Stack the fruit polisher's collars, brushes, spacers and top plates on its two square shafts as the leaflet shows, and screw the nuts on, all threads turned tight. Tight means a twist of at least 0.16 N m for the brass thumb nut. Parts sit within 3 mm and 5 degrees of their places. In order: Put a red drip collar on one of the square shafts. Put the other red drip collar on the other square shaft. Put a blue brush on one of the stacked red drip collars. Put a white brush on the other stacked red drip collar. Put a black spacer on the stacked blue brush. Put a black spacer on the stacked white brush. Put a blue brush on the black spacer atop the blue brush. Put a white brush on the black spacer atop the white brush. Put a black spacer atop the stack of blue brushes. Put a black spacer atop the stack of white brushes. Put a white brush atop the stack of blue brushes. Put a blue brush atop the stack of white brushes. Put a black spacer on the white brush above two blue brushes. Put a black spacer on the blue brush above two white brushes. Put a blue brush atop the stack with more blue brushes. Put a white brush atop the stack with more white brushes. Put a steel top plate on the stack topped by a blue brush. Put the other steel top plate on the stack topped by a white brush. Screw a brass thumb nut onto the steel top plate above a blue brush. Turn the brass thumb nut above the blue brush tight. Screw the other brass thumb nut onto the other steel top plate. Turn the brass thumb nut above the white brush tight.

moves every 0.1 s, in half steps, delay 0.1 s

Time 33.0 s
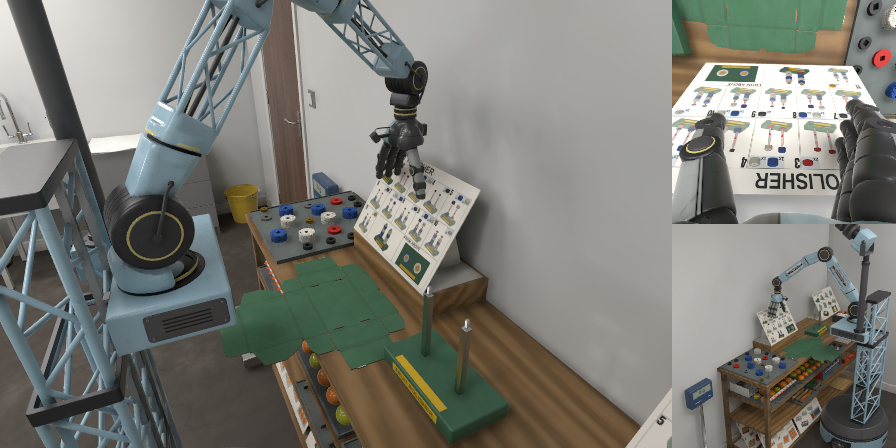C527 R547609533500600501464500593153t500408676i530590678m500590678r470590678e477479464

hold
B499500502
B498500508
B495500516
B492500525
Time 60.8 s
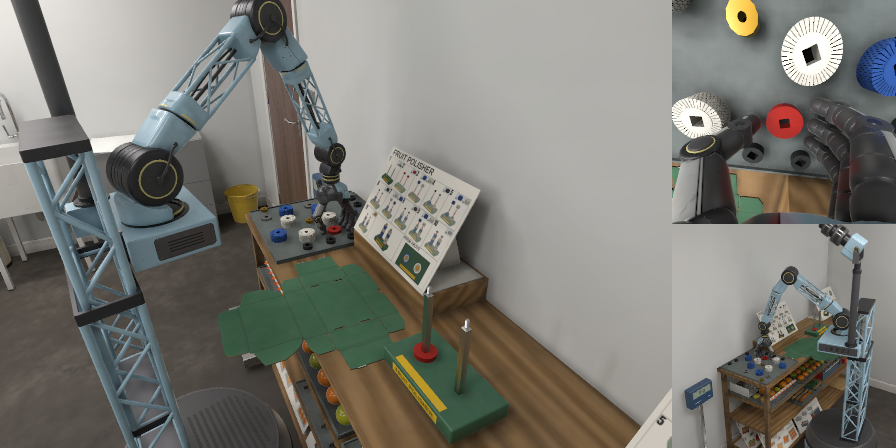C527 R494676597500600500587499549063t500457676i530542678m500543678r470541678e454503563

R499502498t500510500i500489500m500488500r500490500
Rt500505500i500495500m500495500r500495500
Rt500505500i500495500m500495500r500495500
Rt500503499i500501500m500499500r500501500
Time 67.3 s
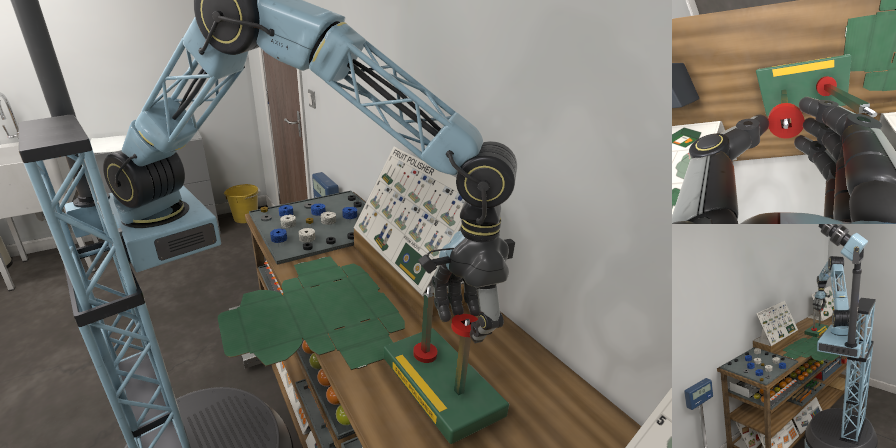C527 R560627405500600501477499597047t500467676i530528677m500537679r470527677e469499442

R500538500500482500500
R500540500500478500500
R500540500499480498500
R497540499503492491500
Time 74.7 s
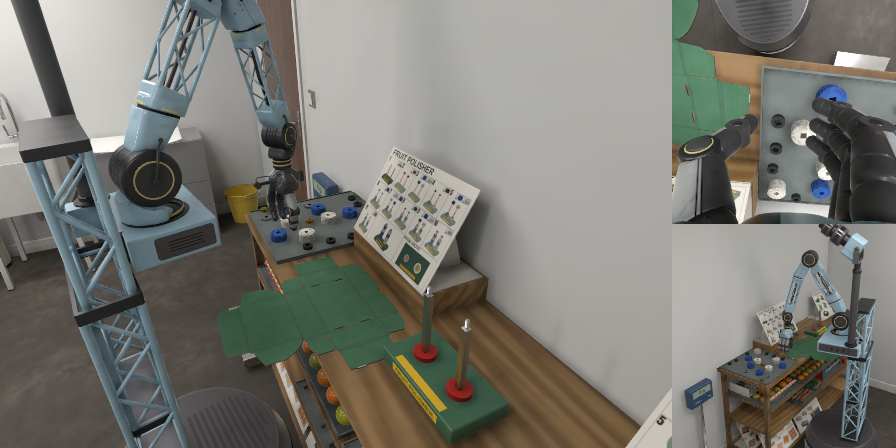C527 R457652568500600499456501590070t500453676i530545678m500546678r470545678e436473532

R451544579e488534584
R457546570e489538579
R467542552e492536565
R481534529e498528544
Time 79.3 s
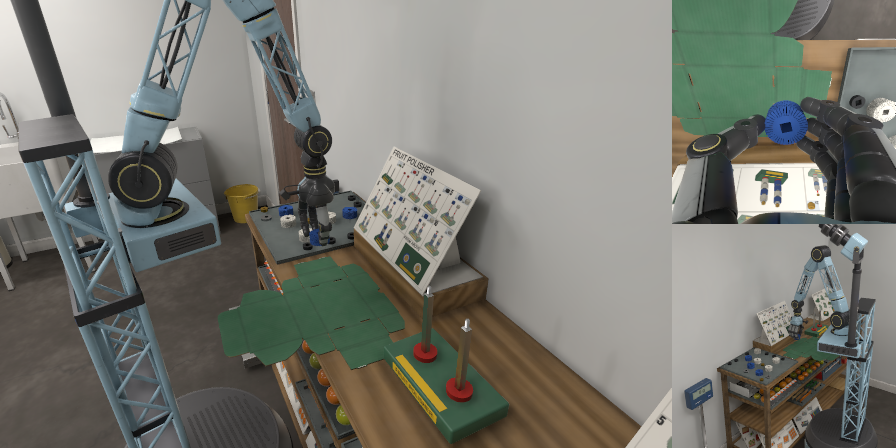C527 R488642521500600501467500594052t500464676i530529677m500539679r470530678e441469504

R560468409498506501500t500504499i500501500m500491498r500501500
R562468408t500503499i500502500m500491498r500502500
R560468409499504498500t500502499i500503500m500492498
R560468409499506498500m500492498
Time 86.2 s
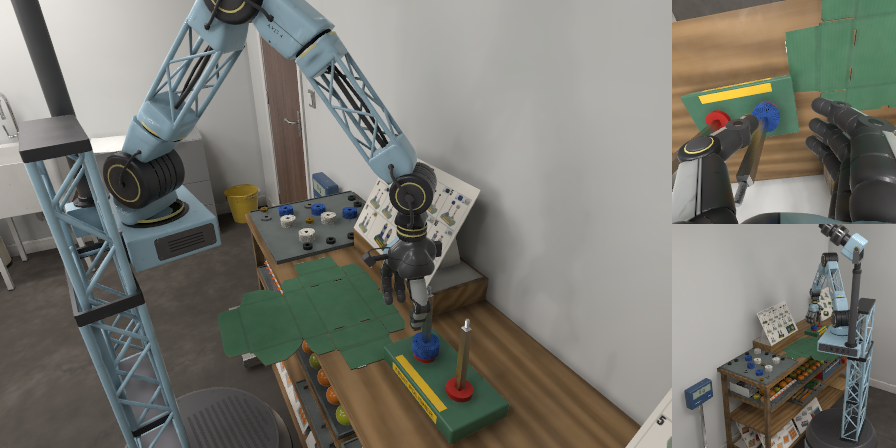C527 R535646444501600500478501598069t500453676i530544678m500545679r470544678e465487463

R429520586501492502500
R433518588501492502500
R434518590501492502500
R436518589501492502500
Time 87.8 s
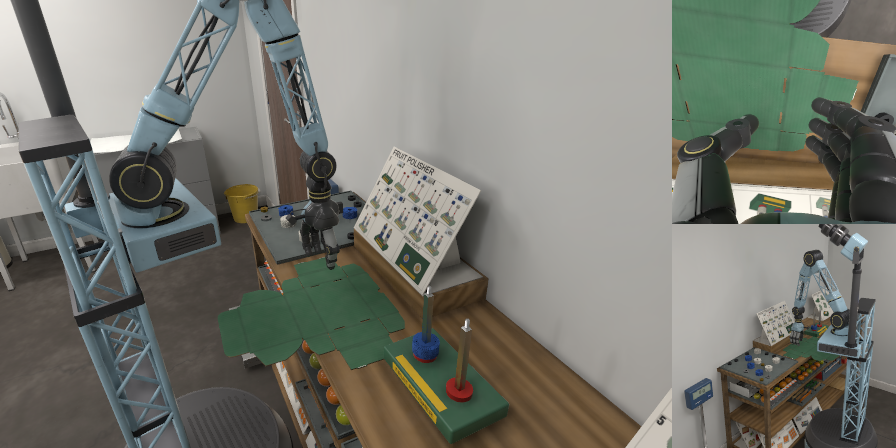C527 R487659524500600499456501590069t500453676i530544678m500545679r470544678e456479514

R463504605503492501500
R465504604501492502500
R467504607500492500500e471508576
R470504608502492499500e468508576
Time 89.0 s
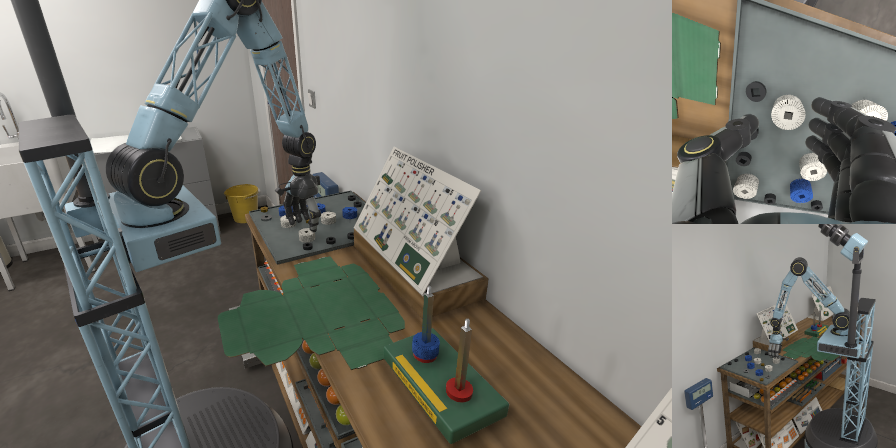C527 R470664585500600500443500582069t500453676i530544678m500545679r470544678e442487554

R500508504
R500502500500498500500
hold
hold
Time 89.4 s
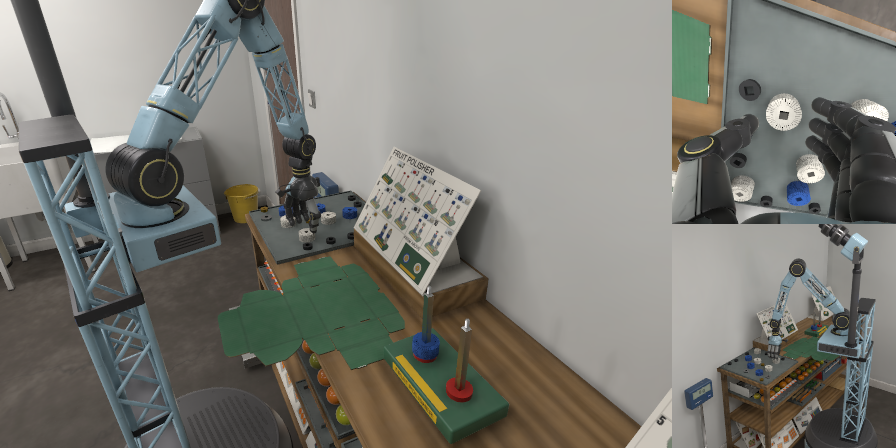C527 R470665586500600500442500581069t500453676i530544678m500545679r470544678e442488554

R502510499
R501522497
R499534498500502500500
R500538500
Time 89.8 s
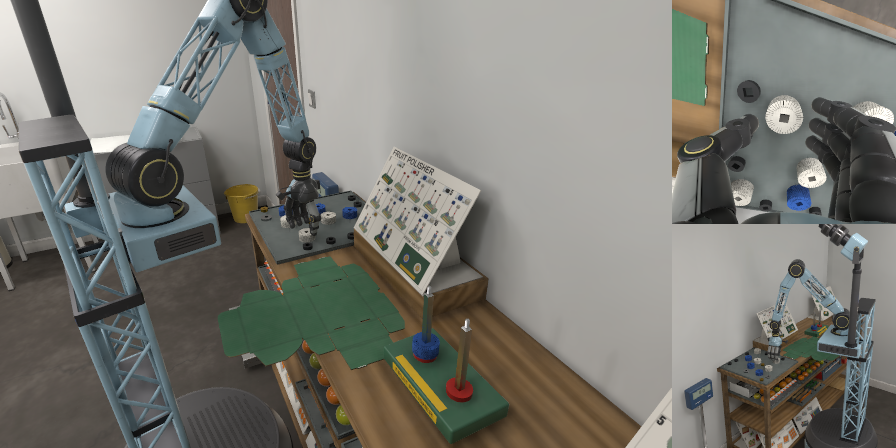C527 R470668586500600500442500581069t500453676i530544678m500545679r470544678e443490556

R500530500
R502518499
hold
hold
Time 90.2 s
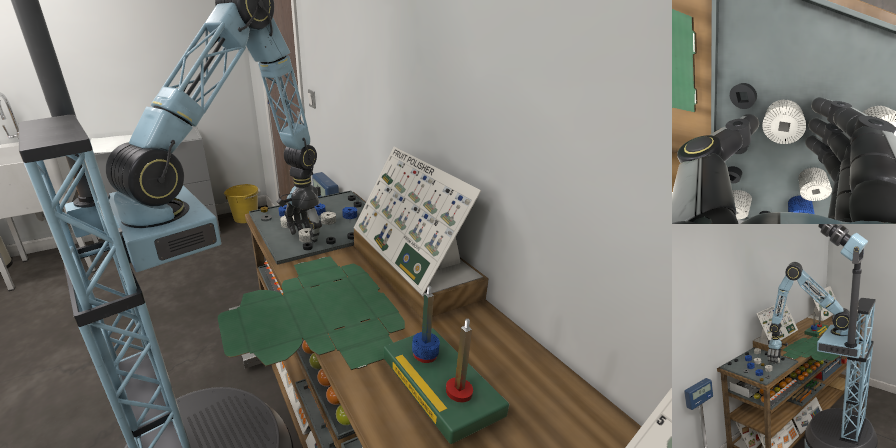C527 R470674586500600500443500582069t500453676i530544678m500545679r470544678e447495559

hold
Rt500504500i500496500m500496500r500496500
Rt500507500i500493500m500493500r500493500
Rt500510500i500490500m500490500r500490500
Rt500502500i500499500m500498500r500499500
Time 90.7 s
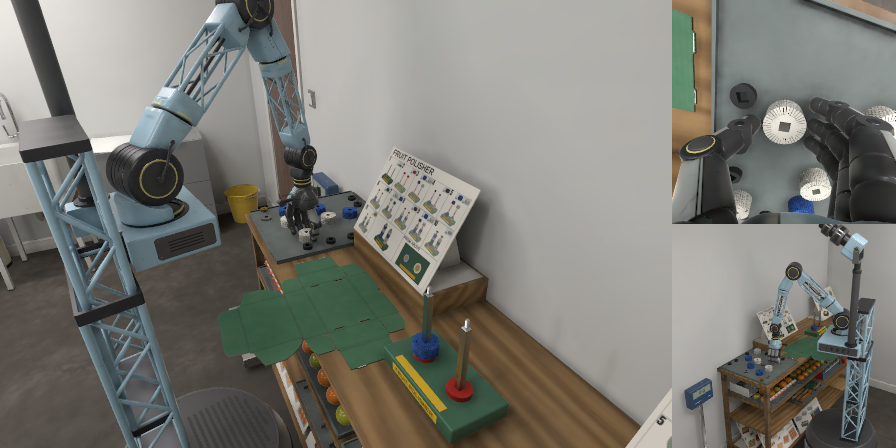C527 R470674586500600500443500582061t500457676i530540678m500541679r470540678e447494559

Rt500506499i500497500m500497499r500497500
Rt500509498i500496499m500495499r500496499
Rt500511498i500494499m500494499r500494499
Rt500510498i500495499m500492499r500495499
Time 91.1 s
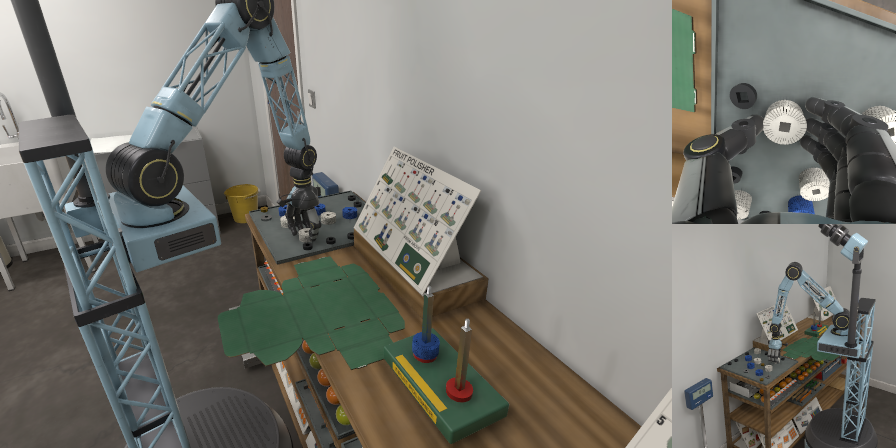C527 R470674586500600500443500582053t500463675i530534678m500539679r470534678e447494559

R499492498i500496499m500490498r500496499
R499480498i500497500m500489498r500497500
R509466480m500488498
R525458450t500508498i500498500r500498500
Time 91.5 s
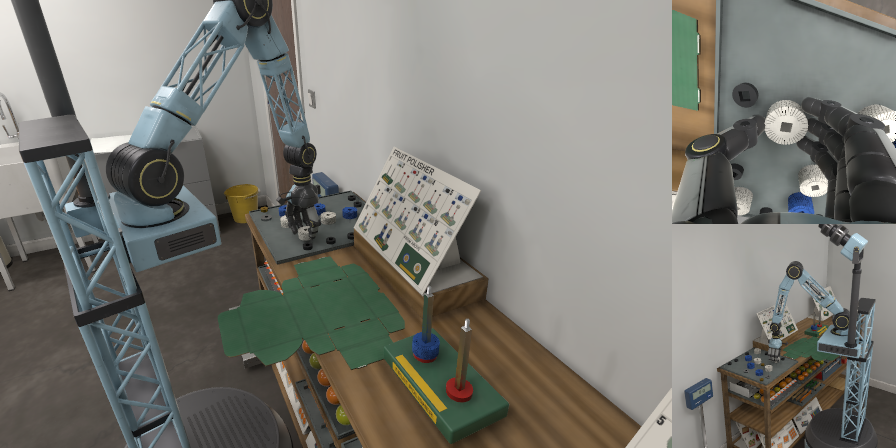C527 R471670584500600500443500582052t500464675i530530677m500539679r470530677e445491556

R538454426
R543456412
R546458409e513466420
R546460406500502500500e511468421
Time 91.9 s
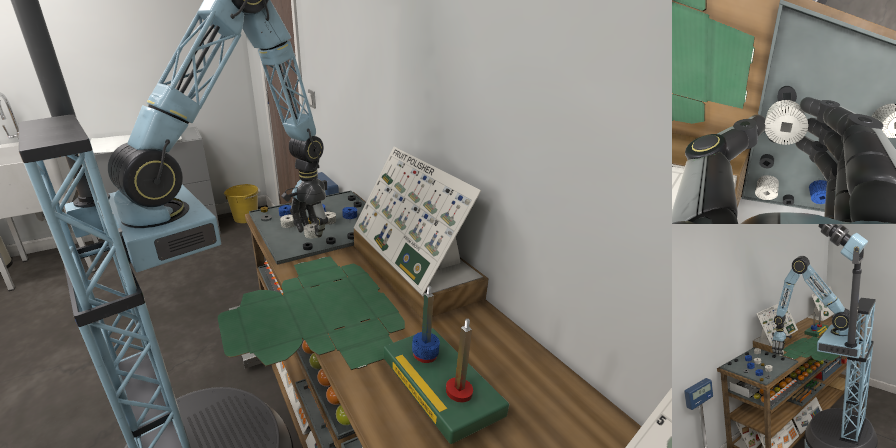C527 R480660567500600500442500582052t500464675i530529677m500539679r470529677e448483540

R546462406t500507499e508470424
R545462404e506474425
R545464407498502501500e502476425
R546464406e501478428
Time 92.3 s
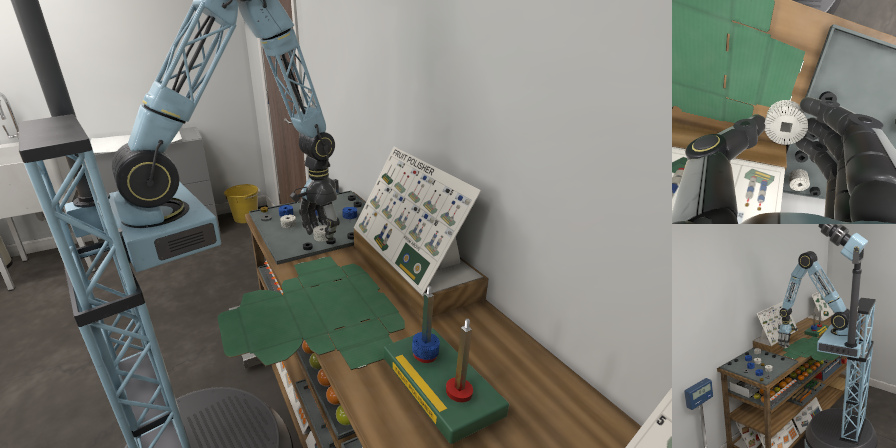C527 R488653549500600500443500582052t500464676i530529677m500539679r470529677e450478527

R546464406t500507499i500501500m500489498r500501500e499482432
R546464406t500506499m500490498e495482434
R546466406500502500500e493486438
R548466405m500489498
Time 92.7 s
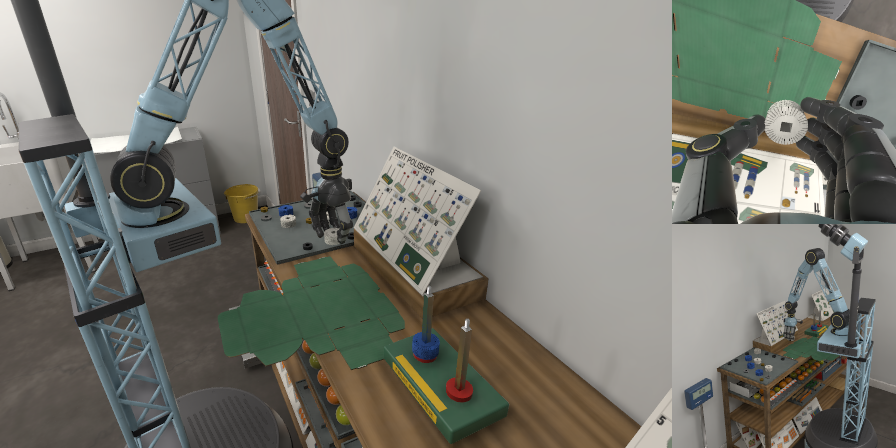C527 R498646529500600500444500583052t500464676i530530677m500539679r470530677e449474511

R548466405
R546466406
R546468406
R546468406
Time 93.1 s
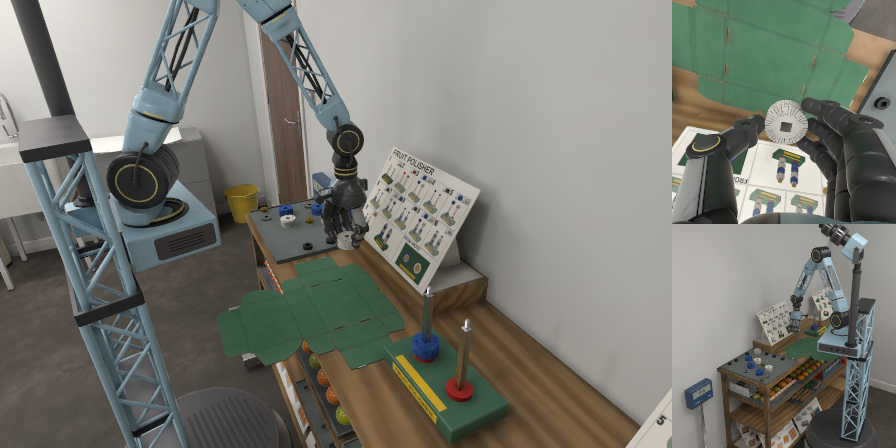C527 R510638507500600501444500583052t500464676i530530677m500539679r470530677e448471495

R548468405500502500500
R547468403
R547468403
R546470406497502499500
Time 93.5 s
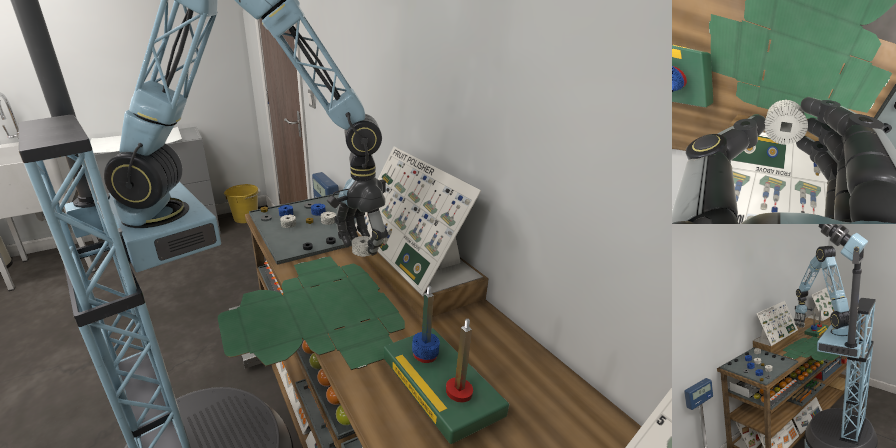C527 R519632488500600501445499583052t500464676i530530677m500539679r470530677e447471488

R547470408e509506473
R548470405e512508471
R547470403e513512465
R547472403500502500500e514514462
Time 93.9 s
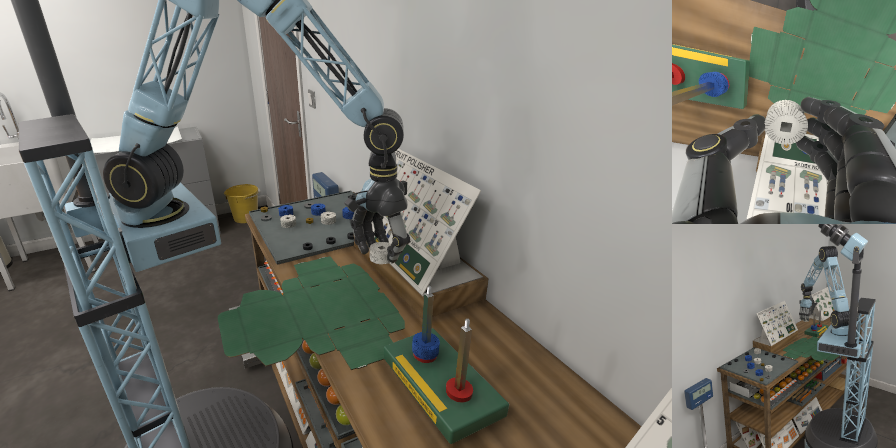C527 R530624466500600500445500584052t500464676i530530677m500539679r470530677e450473478

R548472405e517516463
R548472405
R547474403
R547474403
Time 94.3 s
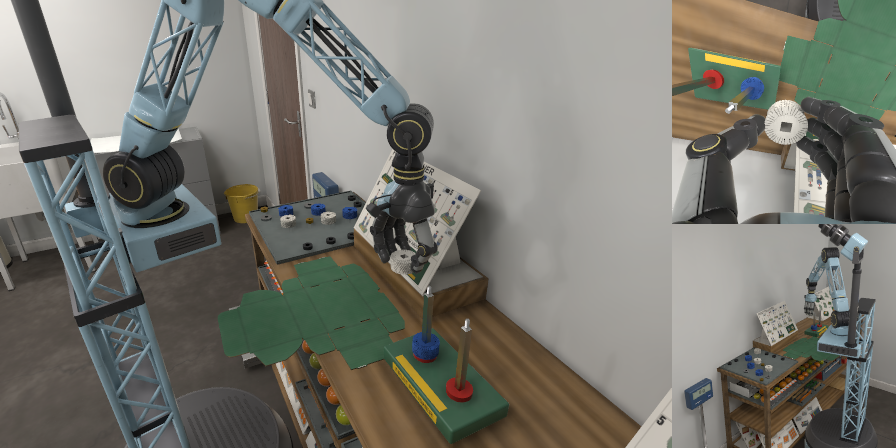C527 R539619448499600501446499584052t500464676i530530677m500539679r470530677e453476472

R549476402499502498500
R549478402
R549482402
R549484402
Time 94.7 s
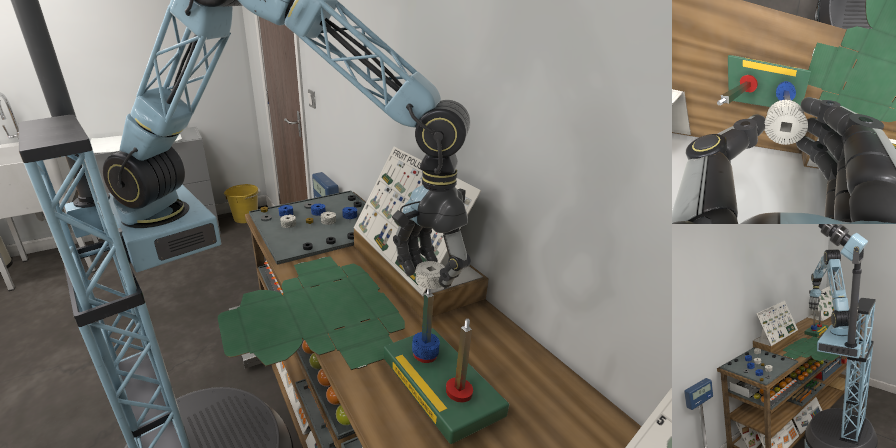C527 R550614427500600501447499585052t500464676i530530677m500539679r470530677e458482462

R545492407
R541502416
R531510437499502498500
R519518464
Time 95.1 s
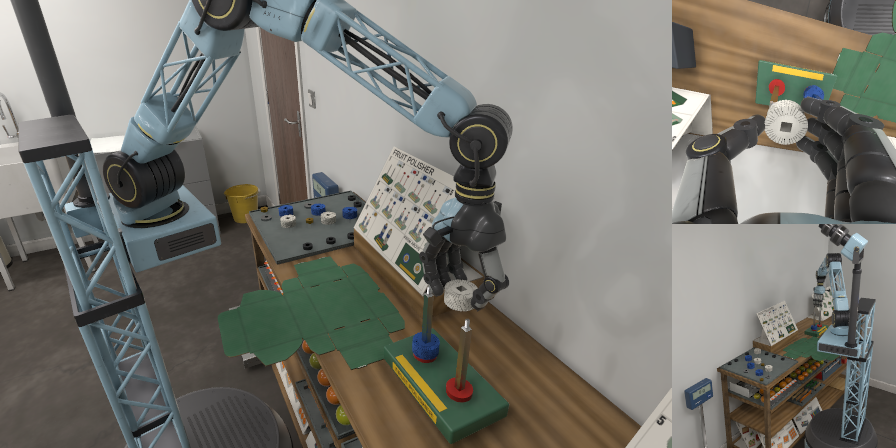C527 R559613408500600501447499585052t500464676i530530677m500539679r470530677e465491452

R507516486
hold
hold
hold
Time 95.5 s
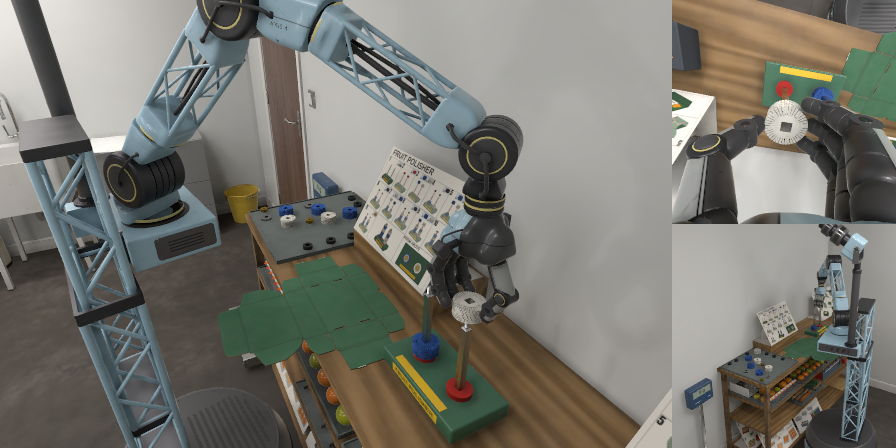C527 R561616405500600500447500585052t500464676i530530677m500539679r470530677e468494449

hold
R501510502
R503522501499498503500
R503532501
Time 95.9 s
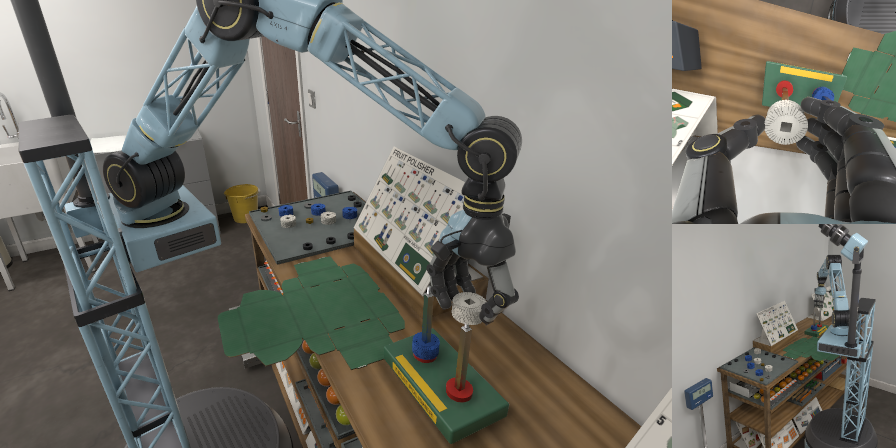C527 R561617405500600500447500585052t500464676i530530677m500539679r470530677e468494449

R503532501
R501528502
R499522503
R501522502500500500500e511510502
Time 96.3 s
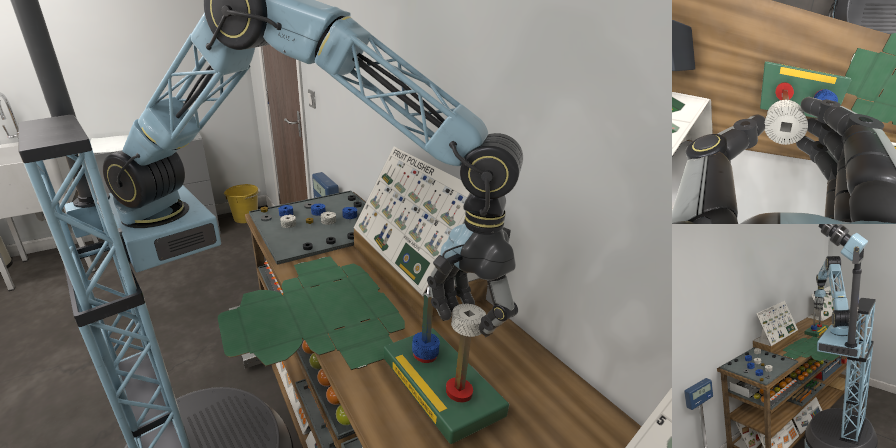C527 R561624405499600500447499585052t500464676i530530677m500539679r470530677e471498448

R500528500e513512501
R500548500e518520495
R500566500502500499500
R500566500505500492500
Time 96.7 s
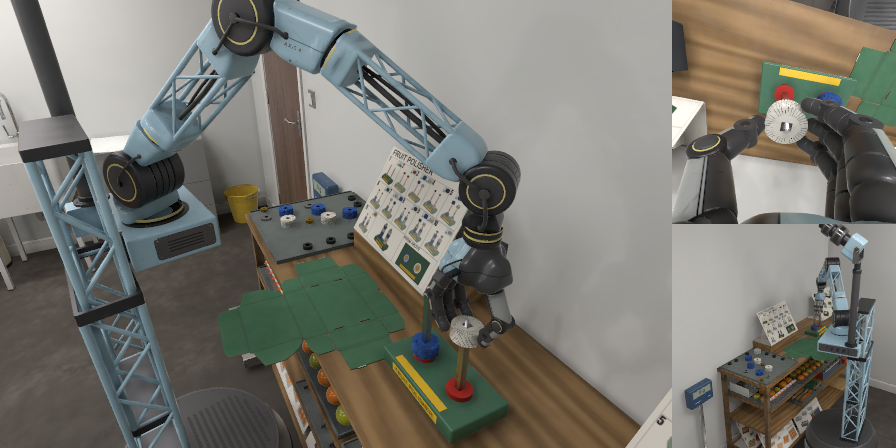C527 R561632405499600500447499585052t500464676i530530677m500539679r470530677e473501448

R497556499510500482500
R494548499516500473500
R496546498520498468500
R496542498519498466500e453508423
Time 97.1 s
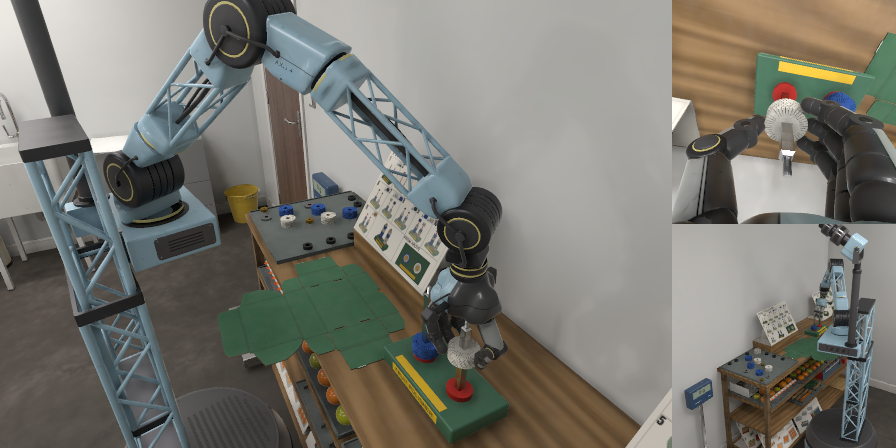C527 R561645405514598511446499584052t500464676i530530677m500539679r470530677e469504435

R496536498517500468500
R494538499514500474500
R496546498511500481500e458538413
R499550498509500487500e469544422
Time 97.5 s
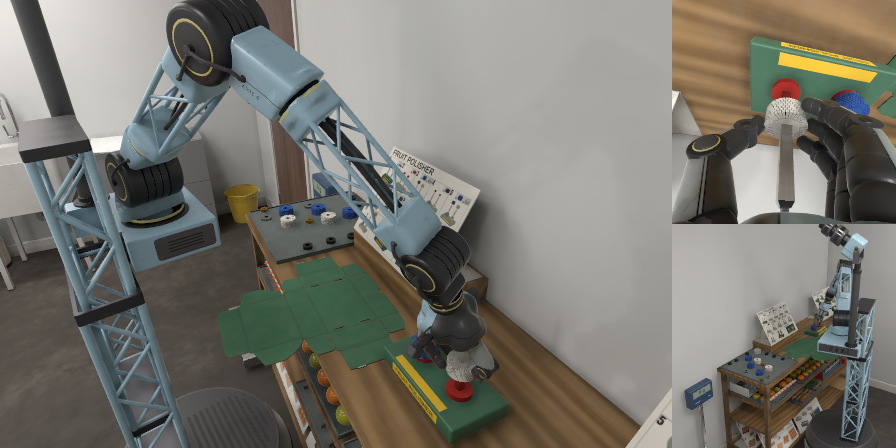C527 R560654404532593520446501584052t500464676i530530677m500539679r470530677e461509420

R500548500e484544442
R498540501e492536462
R498530501e495526474
R501516502e497516485
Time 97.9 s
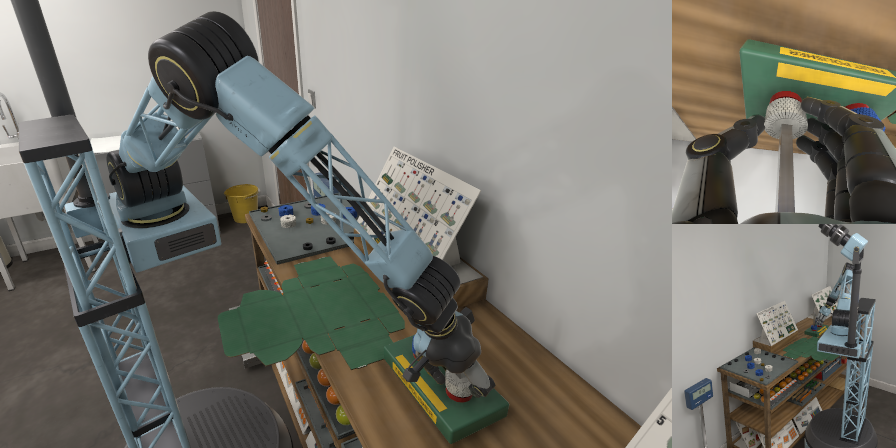C527 R560662404534591522446500584052t500464676i530530677m500539679r470530677e459515412

Re501506494
hold
hold
Rt500507499i500499500m500489498r500499500
Rt500503499m500495499
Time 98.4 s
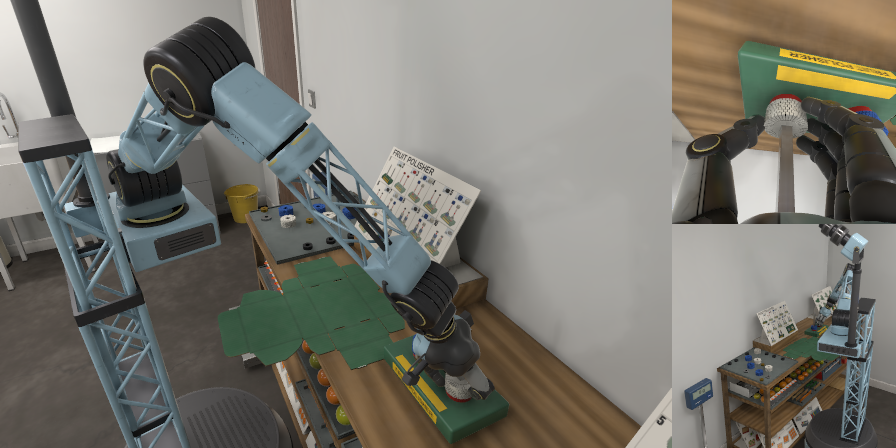C527 R560663404535591522446500584052t500464676i530530677m500539678r470530677e458517409

R500502500t500499500i500501500m500500501r500501500e498504497
Rm500501500e498504497
R500498500499500503500t500499500r500502500
R501486502498500504500t500499500i500502500m500501500r500502500e504490509
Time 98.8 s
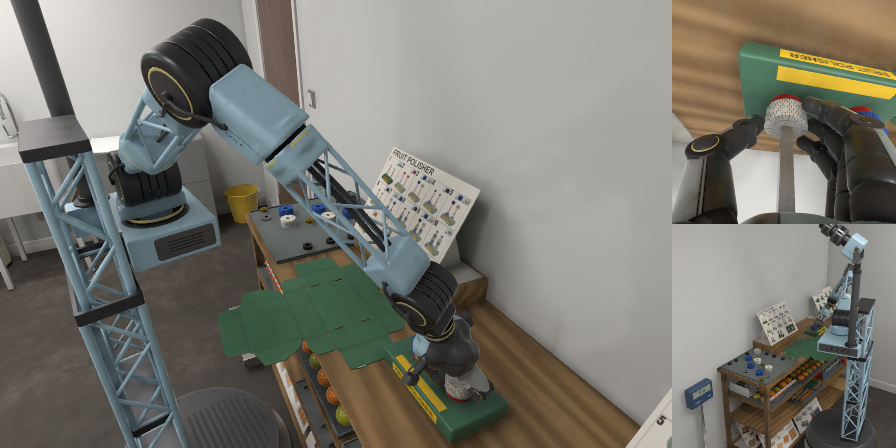C527 R560663404534591522446500584055t500462676i530531677m500541679r470531677e457517409

R502472503494500509500t500498500i500502500m500501500r500502500e504482517
R502460503489500519500t500494500i500506500m500505500r500506500e522470545
R505456504482500531500t500492500i500510500m500507499r500511500e545466573
R509452506478500536500i500509501m500505500r500510501e559468591
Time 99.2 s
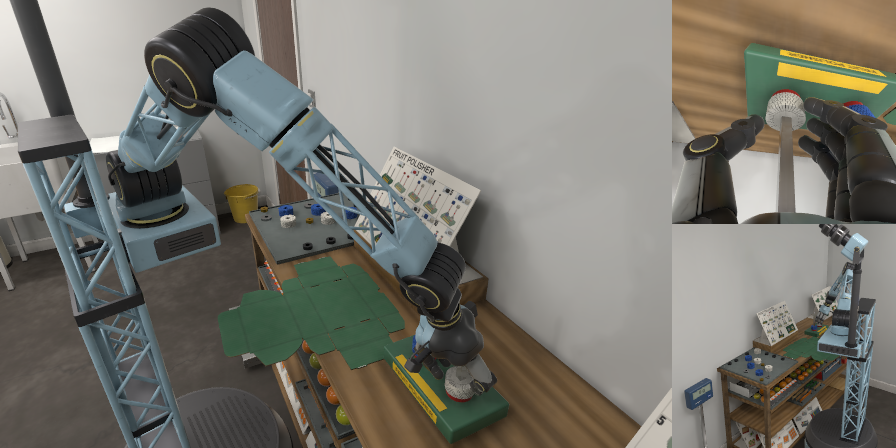C527 R560656404525595516446500584064t500458676i530537677m500545679r470537677e459513415

R509450506474500538500t500496500i500506501m500501500
R507448507475500535500m500498500
R504438502480500527500m500497500
R501416497488500518500i500501500
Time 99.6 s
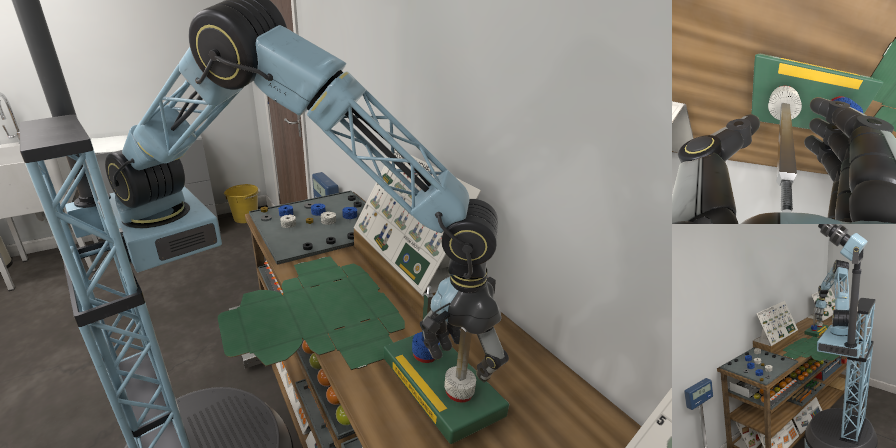C527 R561645405504600502446500584068t500455676i530542678m500545678r470543678e469507432

R498400501
R494392513498498504500
R486400533498494501500
R476426563500490500500
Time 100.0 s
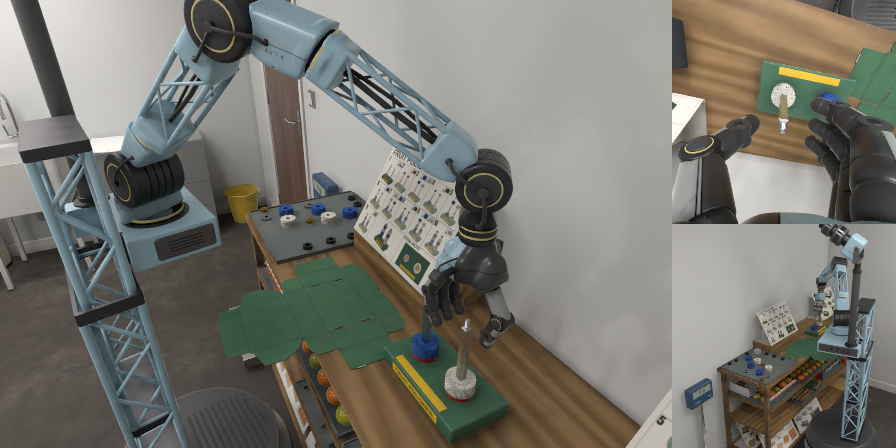C527 R560626407501600500445501583067t500454676i530543678m500544679r470543678e466500437

R466454588501490502500
R461478601501490502500
R458492605501490502500
R457500604501488502500
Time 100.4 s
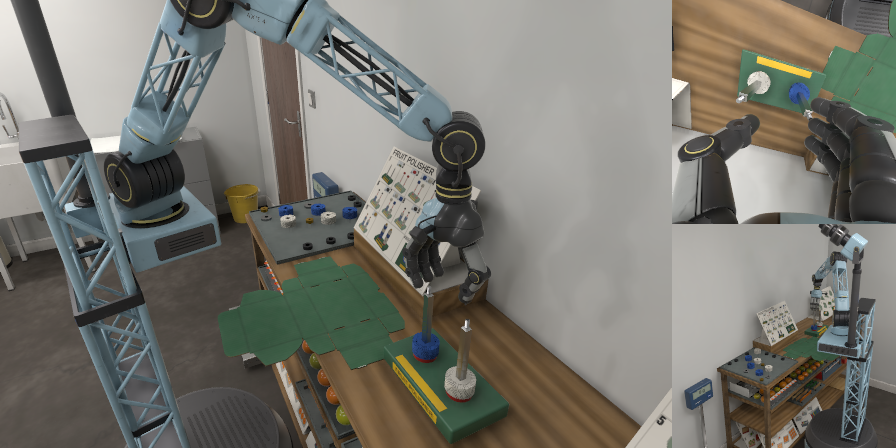C527 R551618428501600500438501578067t500454676i530543678m500544679r470543678e456485449

R457504604501488502500
R458510605501490502500
R458514605501490502500
R459516603501490502500
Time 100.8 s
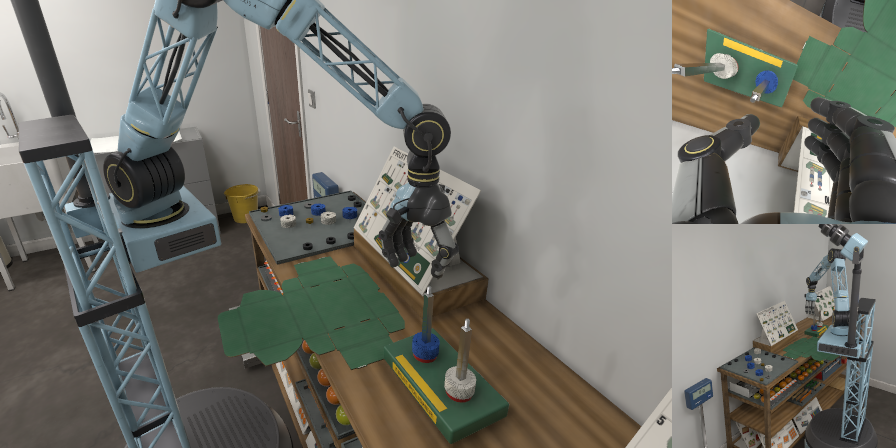C527 R543619448500600500432501574067t500454676i530543678m500544679r470543678e452480456

R459516603501490502500
R460518604500490500500
R460520604500488500500
R459522603501488502500
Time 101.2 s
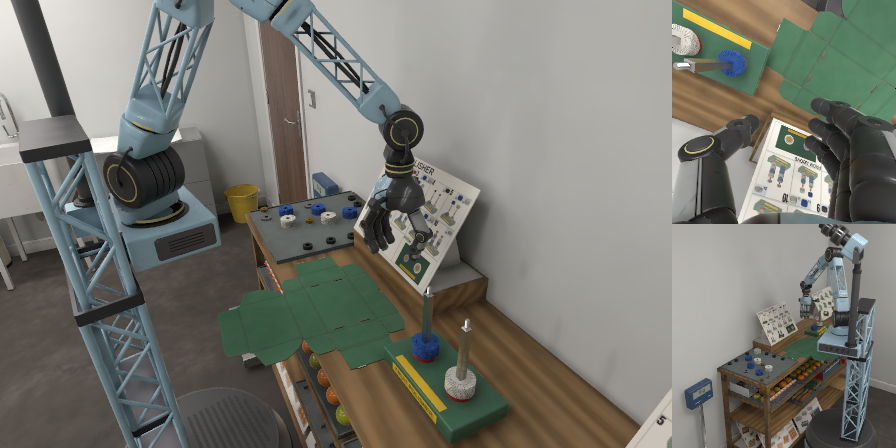C527 R534624472501600499426501567067t500454676i530543678m500544679r470543678e449475467

R458524601501490502500
R461524601501490502500
R459524603500488500500
R459526603502488499500
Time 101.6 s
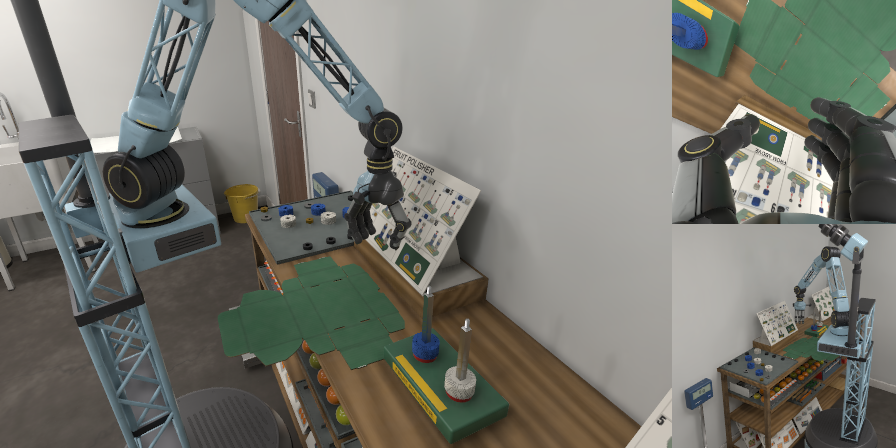C527 R525629494500600499421501561067t500454676i530543678m500544679r470543678e450474476

R459528603503490501500
R461528601501490502500
R461528601500488500500
R460530600500488500500
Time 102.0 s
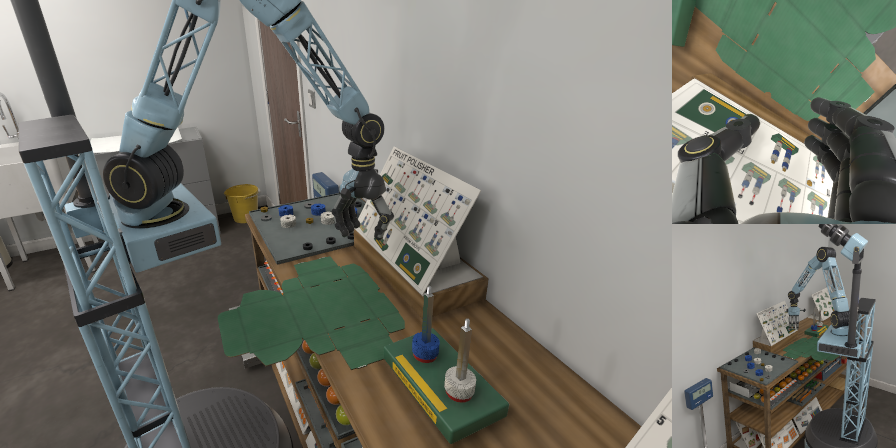C527 R517635513500600499417500556067t500454676i530543678m500544679r470543678e452474483

R460530600502490499500
R461532599501490502500
R461534599501490502500
R460536600500488500500
